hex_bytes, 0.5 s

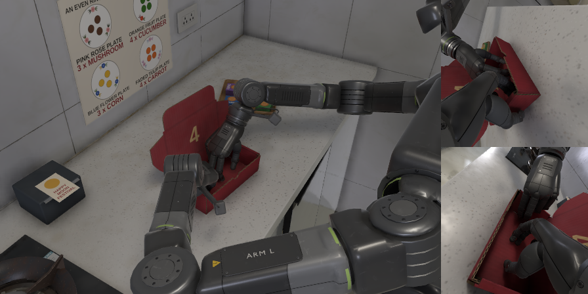R 16 761 863, 0 100 1, -68 1 -74, 38, tips 15 18 124, 24 71 124, 7 72 124, -10 40 64, -21 40 57. L -63 751 761, -34 91 24, -63 -3 -77, 32, tips 15 -23 124, 24 -70 125, 6 -70 125, -10 -40 66, -21 -39 59. Base. Camera 777, 0 62 79, 100 0 0

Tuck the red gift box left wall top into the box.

8008008008008008009C18008008008008008008008008008008008008008008007F18397FB8657EC80BC068007A980080280380580081B7FB800800800800800800800800800
